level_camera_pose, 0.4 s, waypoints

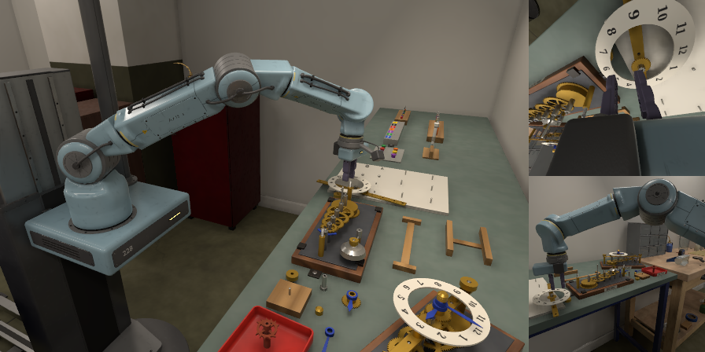R 233 395 880, -2 100 -6, 66 6 75, 23. Base. Camera 461, 0 41 91, 100 0 0
R558599470498600494566506575023 B500500500

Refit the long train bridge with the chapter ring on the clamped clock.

R561602475500600499558500582023
